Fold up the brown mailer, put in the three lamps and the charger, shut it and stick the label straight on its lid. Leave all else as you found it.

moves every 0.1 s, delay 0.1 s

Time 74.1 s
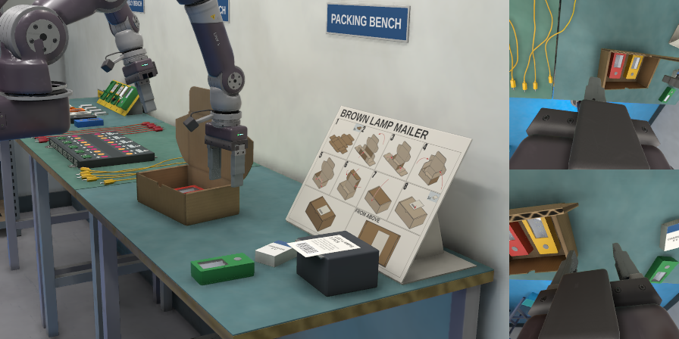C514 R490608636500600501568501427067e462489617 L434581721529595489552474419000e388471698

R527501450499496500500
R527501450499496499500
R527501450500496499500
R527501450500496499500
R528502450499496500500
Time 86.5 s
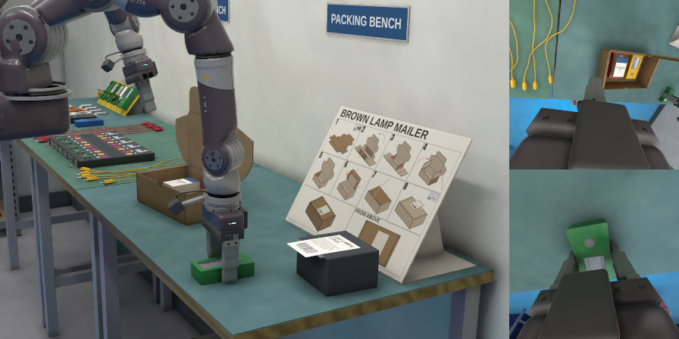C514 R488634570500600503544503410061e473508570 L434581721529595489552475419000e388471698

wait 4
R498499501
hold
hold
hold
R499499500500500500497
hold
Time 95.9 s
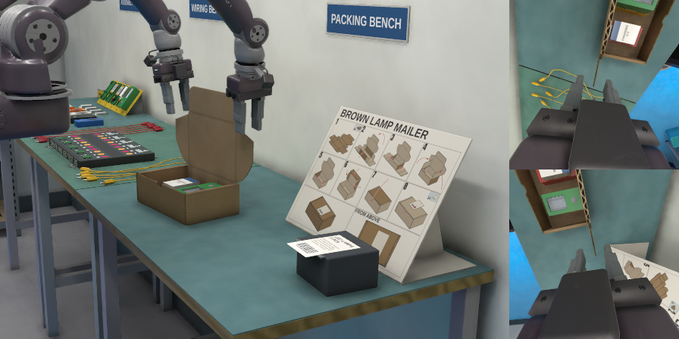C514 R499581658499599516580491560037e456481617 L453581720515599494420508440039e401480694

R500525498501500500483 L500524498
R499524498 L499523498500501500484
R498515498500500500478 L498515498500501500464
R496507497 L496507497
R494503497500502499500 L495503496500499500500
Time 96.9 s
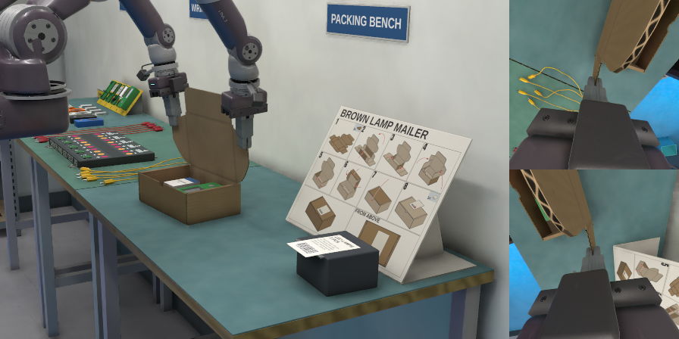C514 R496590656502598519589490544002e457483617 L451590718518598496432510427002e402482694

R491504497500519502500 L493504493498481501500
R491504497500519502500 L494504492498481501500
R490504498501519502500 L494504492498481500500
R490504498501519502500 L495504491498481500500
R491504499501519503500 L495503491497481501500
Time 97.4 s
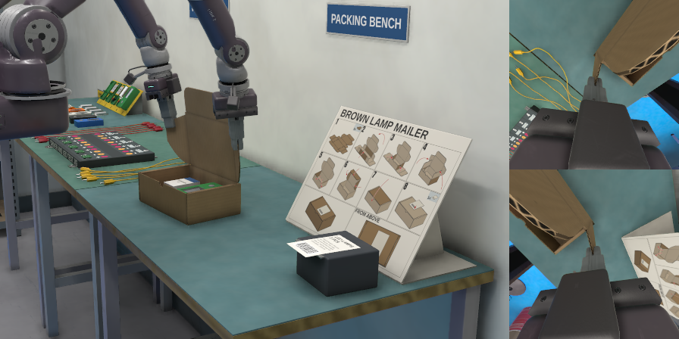C514 R492591654507598520599491511002e454480617 L448590714522598501461509408002e401479691

R491503500501519503500 L496503491497481501500
R491503500501520503500 L497503491496481500500
R491503500502519504500 L497503491496481500500
R491503501502519504500 L497503491496481500500
R491503501502519504500 L498503491496481500500
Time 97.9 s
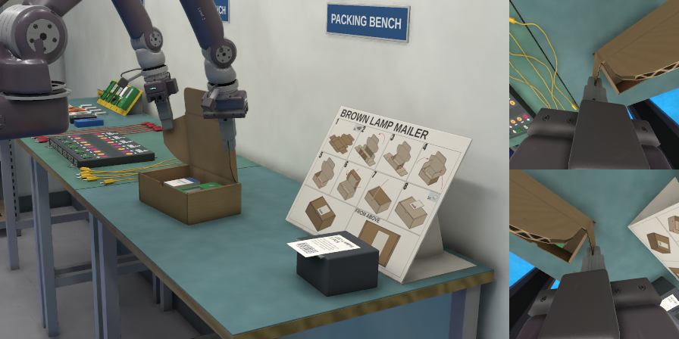C514 R488591655510597521597494478002e451478619 L447590710522597504494506400002e401477688

R491503502502520504500 L499503491495481499500
R491503502502520505500 L500503491496481500500
R492503503502519505500 L500503491497480500500
R493502503501519504500 L501502491496480500500
R493502503501520504500 L501502491495481500500
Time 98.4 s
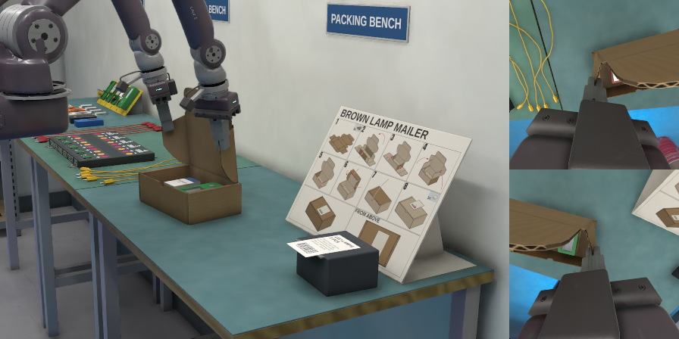C514 R484591657514597520584499446002e449476621 L448591706522597509529502404002e403476684

R493502504501520504500 L501502491495481500500
R493503504501520505500 L502502491495480500500
R493502504502520505500 L502502492496480500500
R494503504502521505500 L503503492496480501500
R495503505501521505500 L503502492497480501500
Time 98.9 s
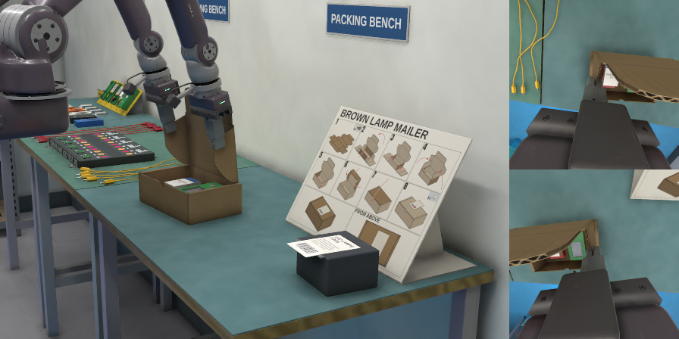C514 R481591660517597517562503421002e446476624 L450591703520597512559498419002e405476680

R495503505501521504500 L503503492497479501500
R495503505500521503500 L503503493497479500500
R496503504500520503520 L503503494498481500520
R497503501501513503500 L501503496498488500500
hold
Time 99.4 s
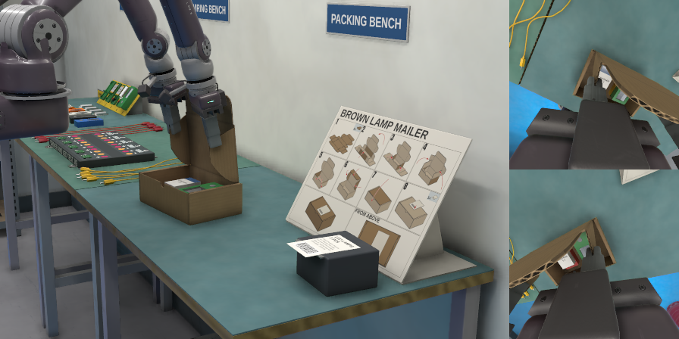C514 R480592663519597511531504405021e444478627 L452591700515597517582497443022e407478677

R498499500 L499499498499499500500
R498498499500499500526 L498498499500501500526
R502499493499494499500 L494499505501506500500
R507499487498488498522 L490499511502512501522
R511498485498484498500 L489498515502516501500
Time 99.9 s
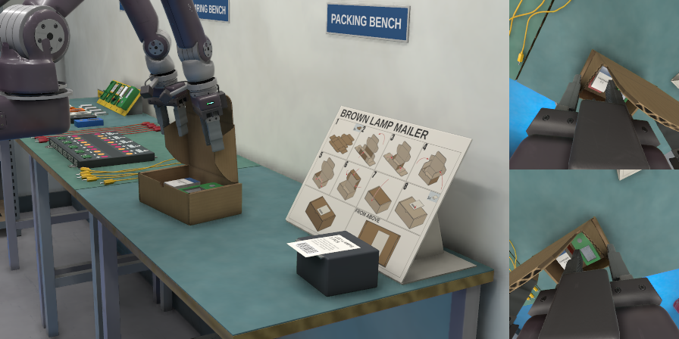C514 R481592661519598511535504407063e445477626 L451592701516597516580497440063e406477679

R512493486499485499500 L490493514501516501494
R508478489500493500500 L493475507499510500500
R504463491501502502497 L497456497498505499461
R508465489503509505500 L503448488496503498500
R516477486504513508500 L508450483494504497465
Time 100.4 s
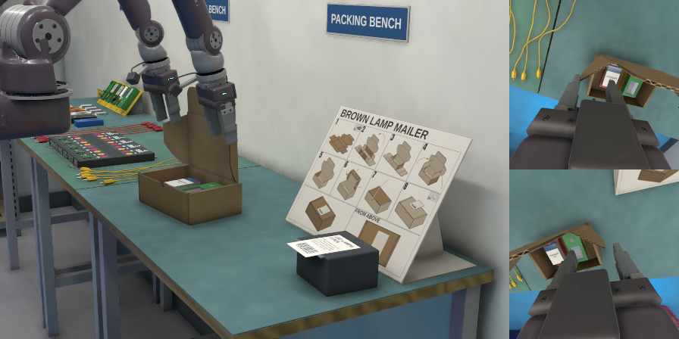C514 R486582655517598514546504412067e445469617 L448579705519597512566496425031e397466679

R525490486505515510500 L514453481492505496500
R528498488505515510496 L520456482492505496500
R528502499505515509500 L533465487492505496500
R526503510505515509500 L542478492492506497500
R524503518505514508500 L541496497492505497500
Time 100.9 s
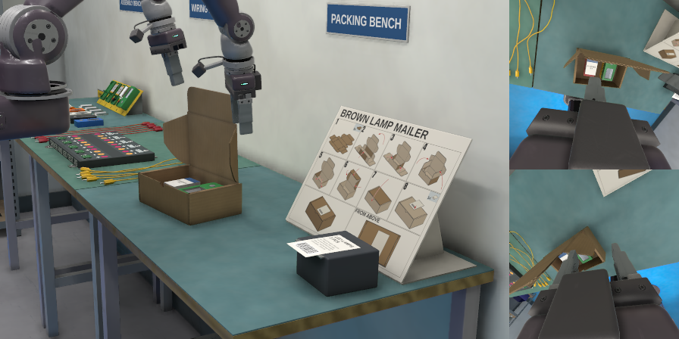C514 R499578651504598520519519404063e456475613 L460557697526596498559482421000e395462676

R520504519505513507500 L534509499494504497500
R511502512503508504500 L519514500496502497500
R502500504 L505512499
L498507499
hold
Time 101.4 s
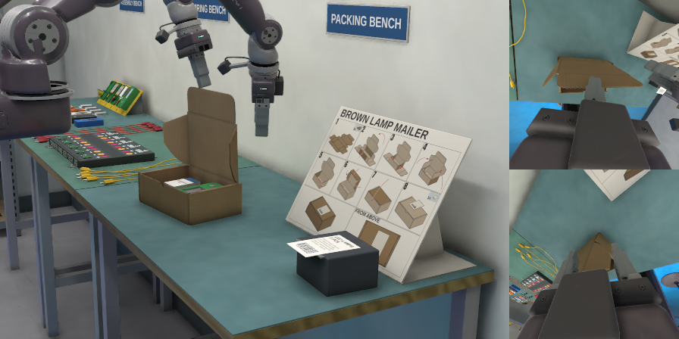C514 R507580657498597525503525403063e460481614 L472561697529595489554474420000e401469680

hold
hold
hold
hold
hold
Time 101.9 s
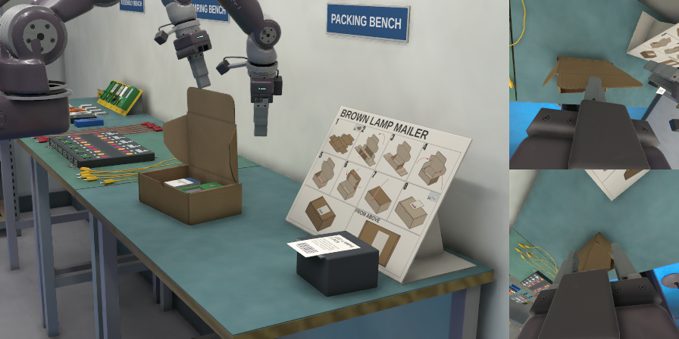C514 R506580657499597525503525403063e460481614 L472561697530595489554474420000e401469680

hold
R499499501 L498503499
R499499501
hold
hold
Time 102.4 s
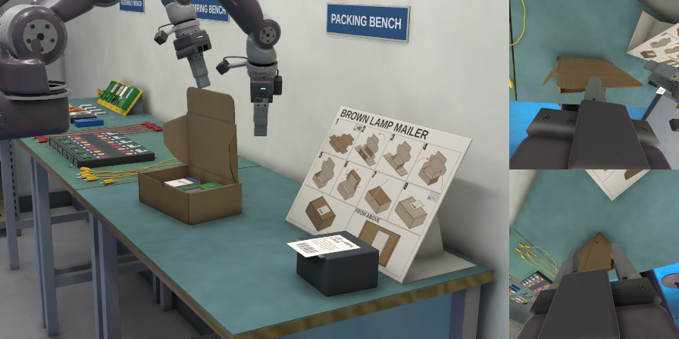C514 R506580657499597525503525403063e460481614 L472561696530595489554474420000e401469680

L499499499
L498495499
L496496496
L493500494
L494504495
L497506498
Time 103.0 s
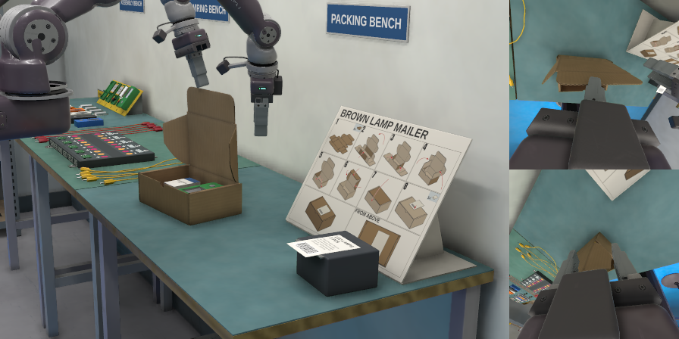C514 R506580658499597525503525403063e460481614 L470560695529595489554474420000e400467679

L499506499
L498505498
L494506496
L490507493
L485509489
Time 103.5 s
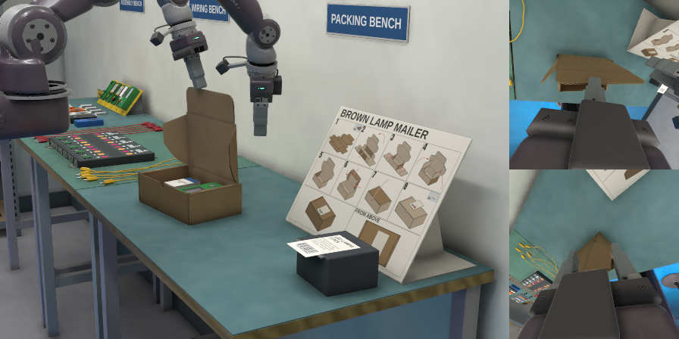C514 R506580657499597525503525403063e460481614 L469561694530595489554474420000e399467678

L482513487
L480520485
L481527486
L485533489
L490533493
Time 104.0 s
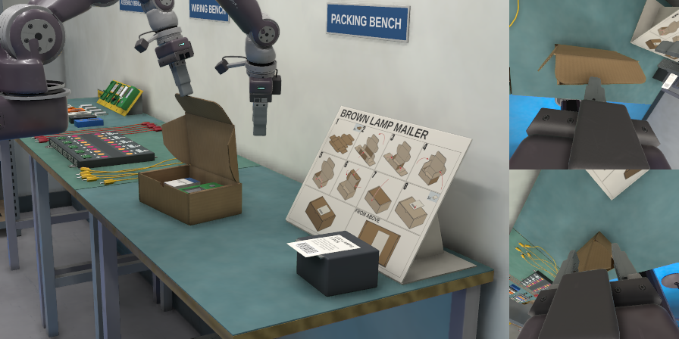C514 R506580657499597525503525403063e460482614 L460568687530595489554474420000e398466676

L493532496
Re500501500 L496530498e516515505
L499526500
L501523502
L501514502
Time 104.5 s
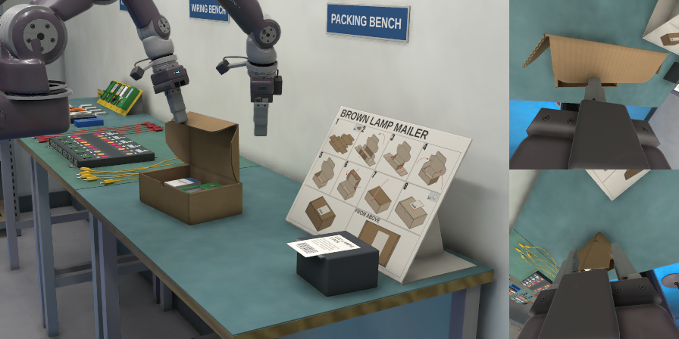C514 R506580657499597525503525403063e460482614 L459584686529595489554474420000e405474678

L498505500
L491498494
R498499500 L482495492
R496500502 L471494506
R493502505 L465493525500499501500
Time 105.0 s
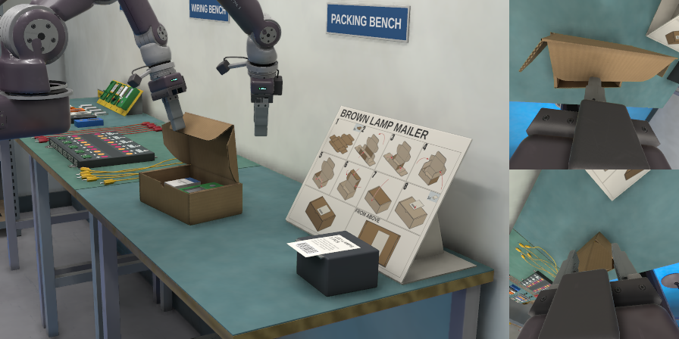C514 R506580658499597525503525403063e460482614 L455585684530595489554474420000e401471678

R492504508 L466492537498493502500
R492504508 L471492541497487503517
R493504508 L480492544497484503500
R493504507 L490492544497484504533
R493504506 L507494540496483504500
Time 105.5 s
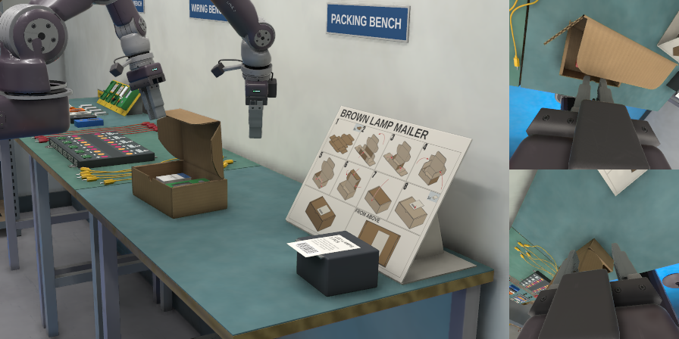C514 R503582662499597525503525403063e459483617 L441581705528595490568473432032e393468690

R493504506 L523498536496483504520
R493504506 L534502530497483504500
R493504506 L538506521497483504500
R494504506 L536513501497483503500
R494503505 L529518484497484502500
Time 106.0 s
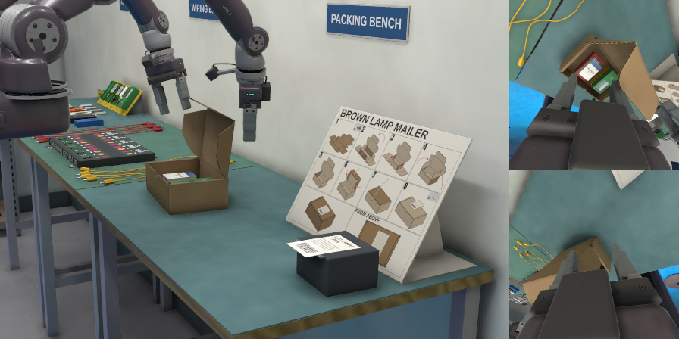C514 R499585665499597525503525403063e457484620 L455582721524597491588474459063e402480695

R495501502 L517513483499490501500
R497500500 L506504491
hold
hold
hold
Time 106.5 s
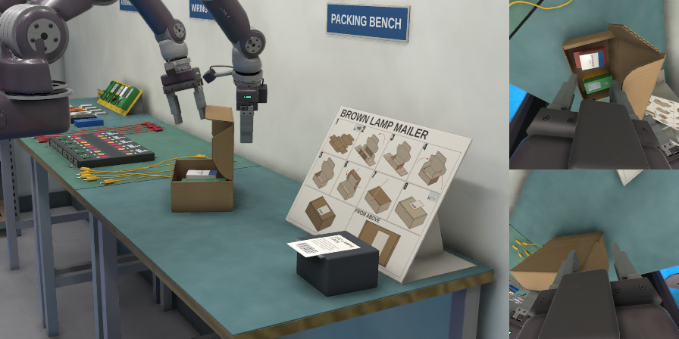C514 R498586667499597525503525403063e457484620 L462586716524597492592475470063e405483693

hold
hold
R500499498
hold
R499499499
hold
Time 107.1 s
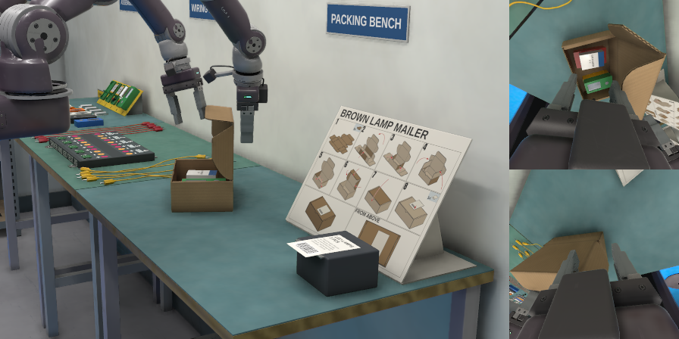C514 R498586666499597525503525403063e457484620 L462586716524597492592475470063e405483693

hold
L483507497500494504480
L470516496501487509464
L473528496502485511500
L484537496502485511500
L491543496502485511500
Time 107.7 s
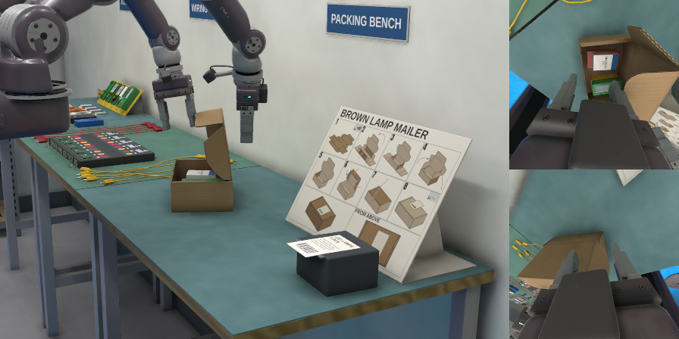C514 R498586666499597525503525403063e457484620 L453595714513599496598486486063e408487693

L495544497502486510500
L496546497501490507500
L496546496501493504495
L496533497
L498516499
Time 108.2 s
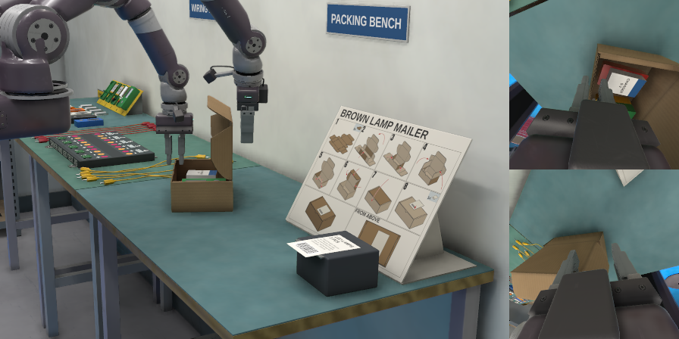C514 R498586666499597525503525403063e457484620 L450619713499600499600501506022e415506694

L500504500
hold
hold
L499499499500500500478
hold
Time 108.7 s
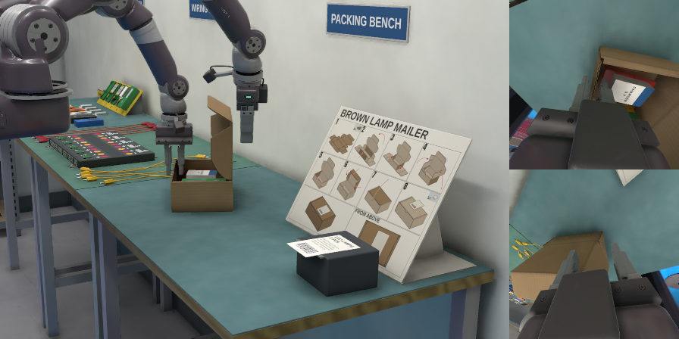C514 R498586666499597525503525403063e457484620 L450622713500600500600500506017e415508694

hold
hold
hold
hold
L494500493500496500500
L489500485500492500500
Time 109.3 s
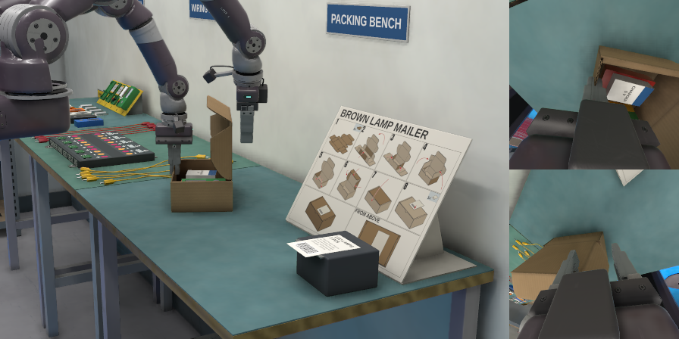C514 R498586666499597525503525403063e457484620 L450621712500600500600500508003e415507693

L485500478500489500500
L484500474499488501500
L483499471499487501500
L483499469498486500500
L485499467497485500500
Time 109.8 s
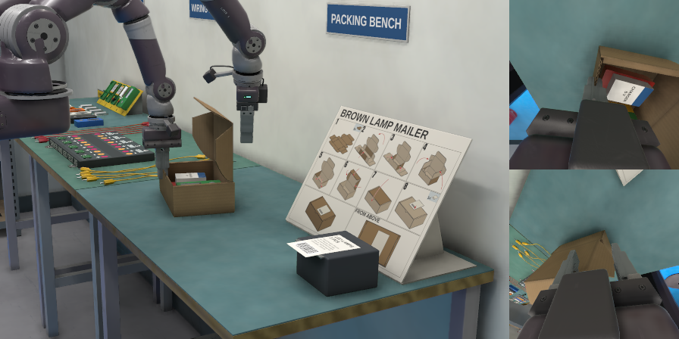C514 R498586666499597525503525403063e457484620 L442621699501600500595499531003e416501687

L486499467497485500500
L488499468497486501500
L490499470497487501500
L492499473497489500500
L494499478497491500500
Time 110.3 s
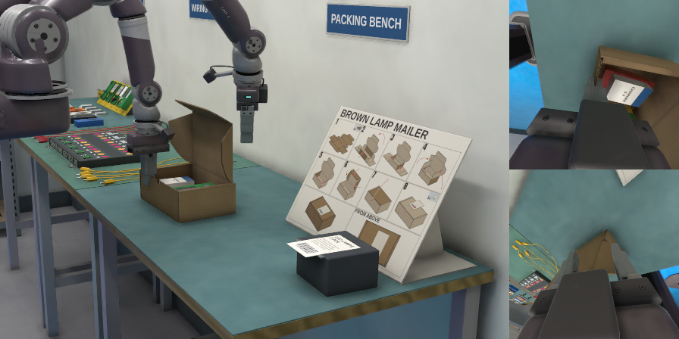C514 R498586666499597525503525403063e457484620 L437621683501600499584500554003e418497678

L497499487
L500499495498498500524
hold
hold
hold
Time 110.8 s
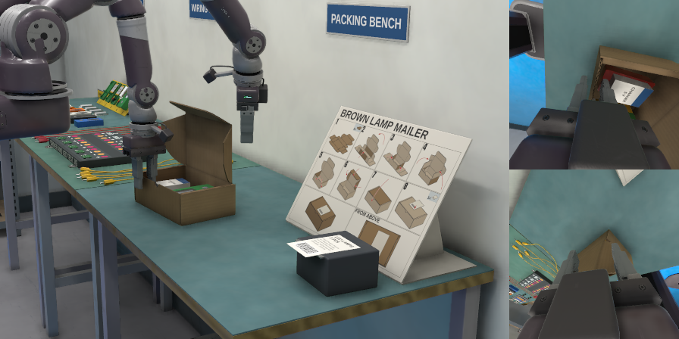C514 R498586666499597525503525403063e457484620 L436621679500600497581501558027e418497676

L500495500
L498477503500501499500
L496459507500504499500
L493456512500509497500
L491462516501515496500
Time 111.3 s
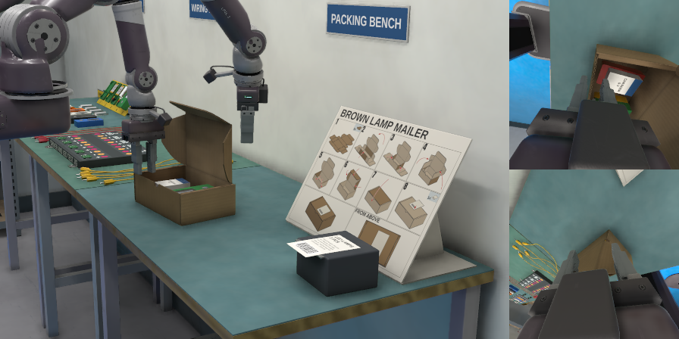C514 R498586666499597525503525403063e457484620 L435608682503600497585499553027e412485677

L490468522502518495500
L489471525502518495500
L488473527502518496500
L488474527501518496503
L490474528501518496500
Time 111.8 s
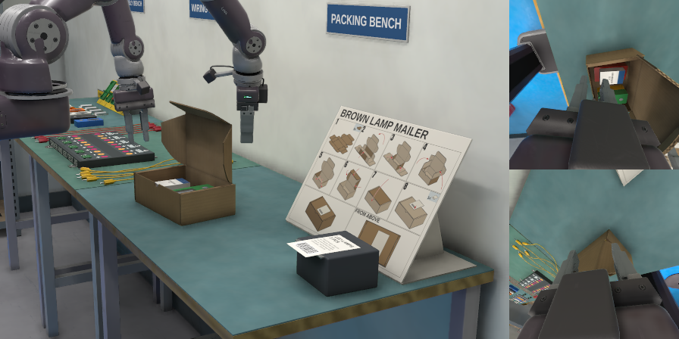C514 R498586666499597525503525403063e457484620 L429593695511599498597490522029e398472683

L493474530501518495508
L500477530501518495500
L509479530501518495509
L518484529501518496500
L524488527501517496508
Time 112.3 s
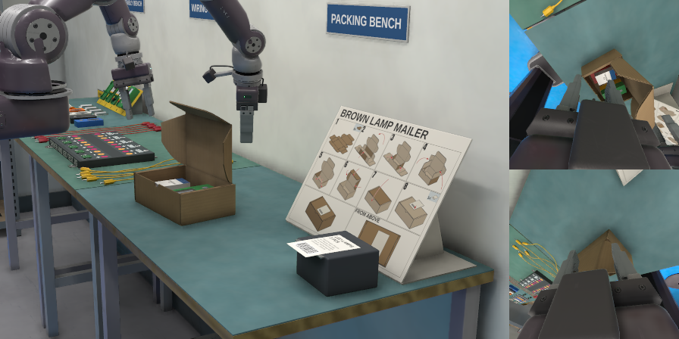C514 R498586666499597525503525403063e457484620 L432581711519598494598481489046e390468690

L529492525501517495500
L533495523501516495508
L539500524501510497500
L542503523500504498500
L528502515
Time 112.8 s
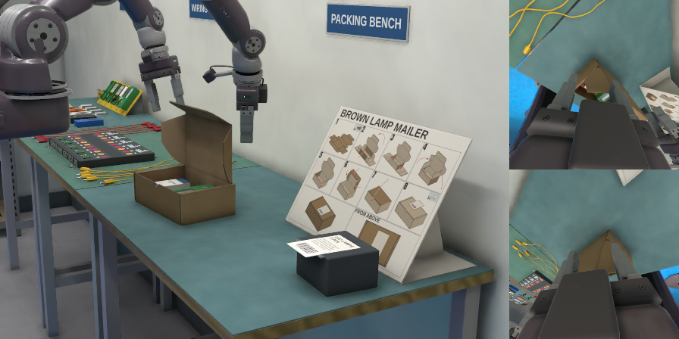C514 R498586666499597525503525403063e457484620 L451580725523597490591475468063e397479697

L510500505
L500499499
hold
hold
hold
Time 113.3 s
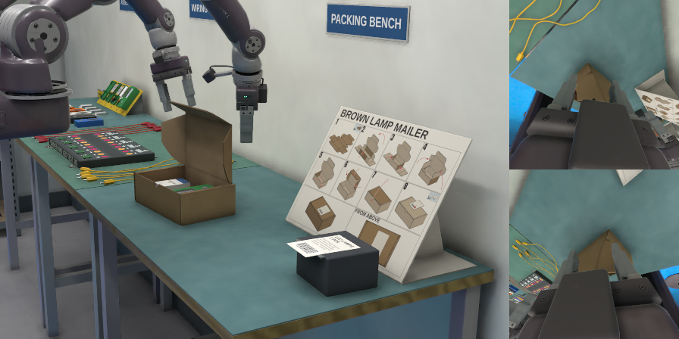C514 R498586666499597525503525403063e457484620 L453580726523597490591475468063e398480698

R497499499500501500500 L507506490
R494499498500502500500 L514511480
R494499497500502500500 L516513475501500500500
R493499497500502500500 L515511475
R488499497 L506507479
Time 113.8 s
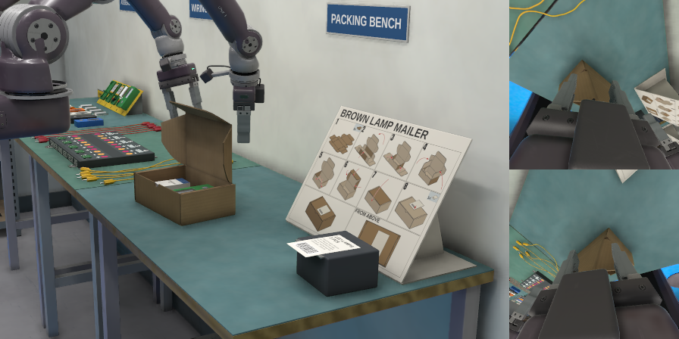C514 R496586666499597525500525403063e456482620 L460585717523597491591475468063e403483694

R484499498 L496502483
R483499500 L493499485
R484498503 L496499485
R486500504 L500499485
R488500506 L502500486
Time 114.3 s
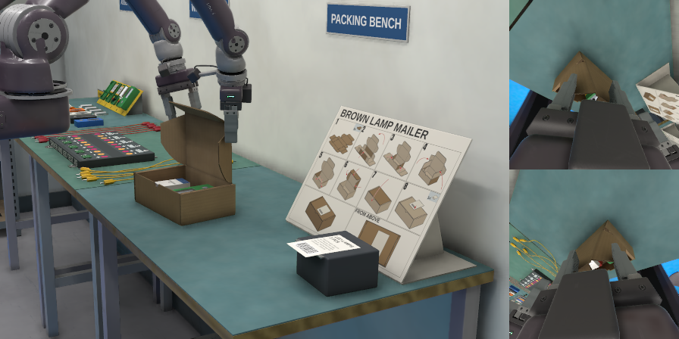C514 R488586666500597525500525403063e452479621 L459586709523597491591475468063e404481689

R489501506 L502501487
R489502504 L500502488
R488505499 L495505489
R486508494 L489508489
R483512489 L484512488
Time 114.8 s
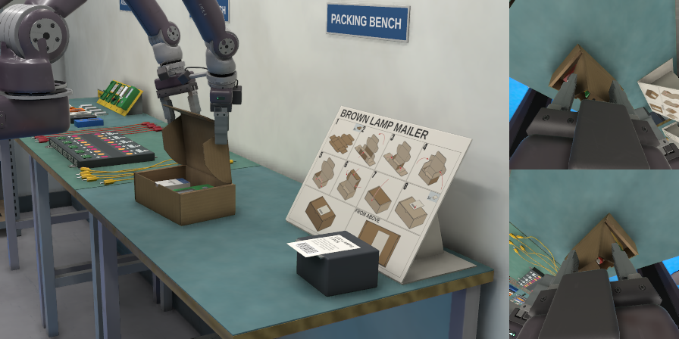C514 R482588667500597524500524403063e450479623 L458588703523597491591475468063e404480687

R481516487 L481515486
R480519487 L481519486
R481522487 L482521487
R484524489 L484523489
R487523491500499500506 L487523491500502500507
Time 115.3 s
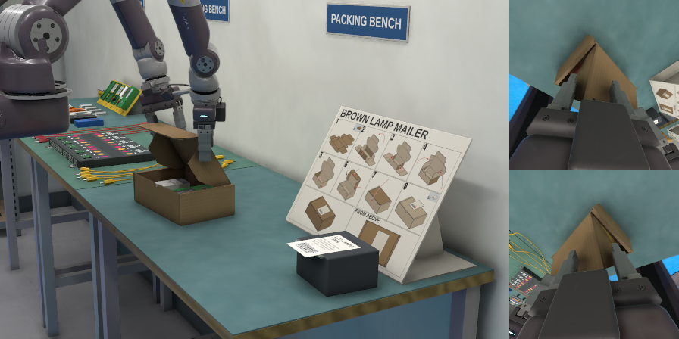C514 R473599661500597525500525403064e449482623 L449599697524597491591475468063e404484686

R492518493500493498500 L490518495502508500500
R497512493500486497508 L492512499503514499508
R500507494500482496500 L494508501504518499500
R501505495500483496500 L496505503504517498500
R501502497500490497500 L498502502503511499500
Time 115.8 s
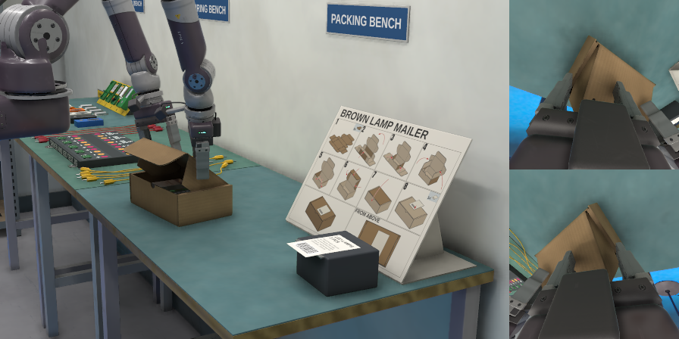C514 R472605658499597525524524406078e450487622 L445605696523597490580475446078e403489686

R500501499500496499500
hold
hold
R499499499
L496498503500500500485
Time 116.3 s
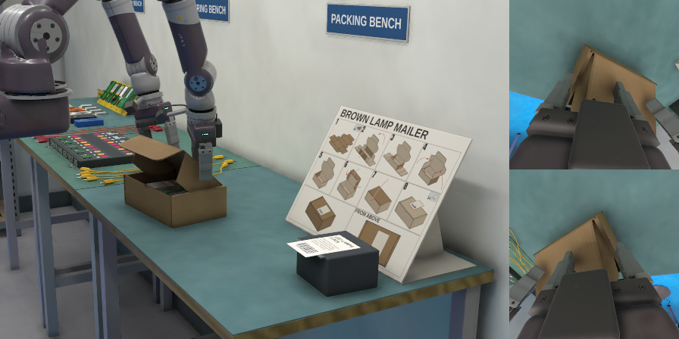C514 R472606658499597525527524407078e450487622 L445606697523597491578476443078e403489686

R497502498500499499500 L484492513499503500500
R495505497500498499500 L471486521499505501460
R494506497500498500500 L463485517499505501469e479483514
R495505497 L459487505499505501464e479483508
R497504497 L461491489499506502500e482485499
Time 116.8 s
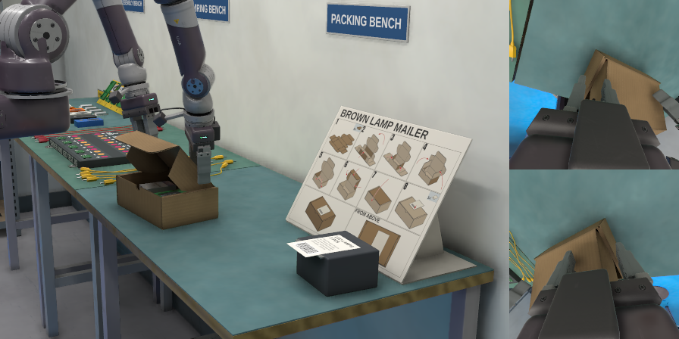C514 R471608657499597525529524407078e450489622 L431600703522597487574475437002e394482692

L463494476499506502500e485488492
R499501499e501501501 L464495467499506502500e484489486
R499500499 L464496462498506502500
L467496458498507502500
L475496455498507502500
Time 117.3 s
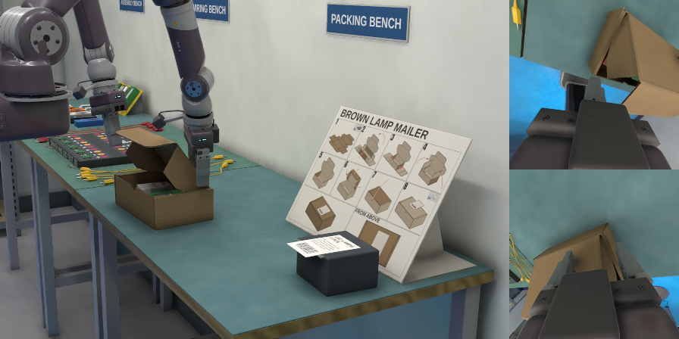C514 R471608657499597525529524407078e450490622 L413598687517597483567476430000e384476683

L495498454498507502500
L515499454498507502500
L527499456498507502500
L530500462498506501500
L524505481
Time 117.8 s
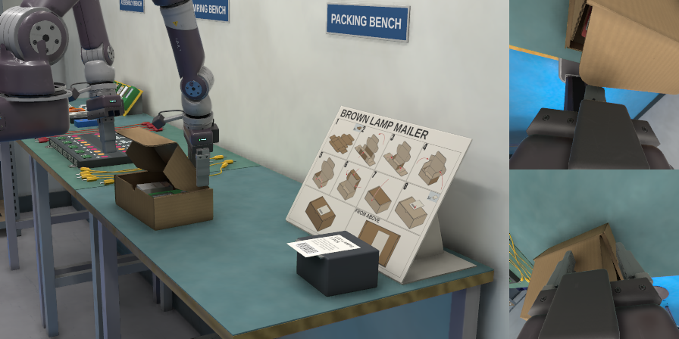C514 R471609657499597525529524407078e450490622 L420597665512597479559476423000e392476670

L517511500
L512516508
L510518508
L511518508
L513515509
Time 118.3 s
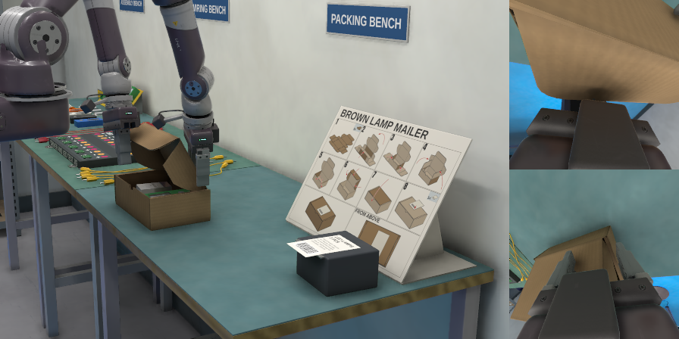C514 R471608657499597525529524407078e450490622 L427606667512597478558475423000e399485673

L514512510
L513509510
L508505506
hold
hold
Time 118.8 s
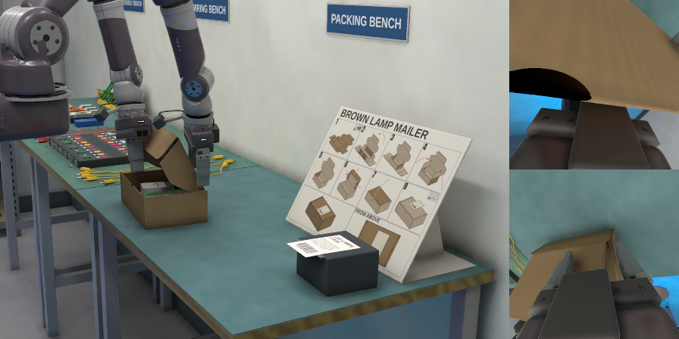C514 R471608657499597525529524407078e450490622 L433610671513597479558475423000e403489675

hold
R505480500
R513460501500501500495 L497500497500501502520
R521452502500505501500 L488500485502501504500
R526456502499509502495 L480500472505501506540
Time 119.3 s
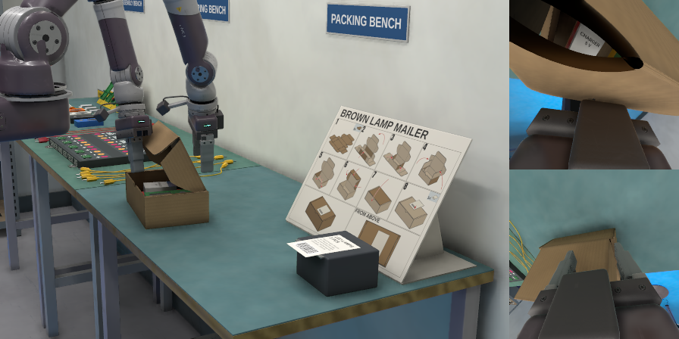C514 R476596657499597525526525407073e449480619 L431610669511597480558478422020e403488673

R534464501499511503500 L478503464507501507527
R541471501500512503496 L483508462508502508535
R547479501500511503500 L491515467507502508500
R547484502500510502500 L500520475506501507514
R537489502500508501500 L508519487504501505500
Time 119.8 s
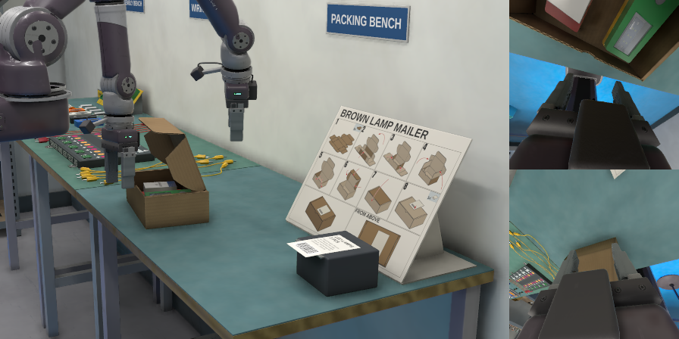C514 R497582658498597525505525403064e456479615 L425616651497600493558496419089e415490656

R523492501500506500500 L513515497503501503500
R509495501500503500500 L517508506
R501497501500501500497 L520502512500499499503
R498498500500500499497 L523499516
R499499500500500499500 L523499517
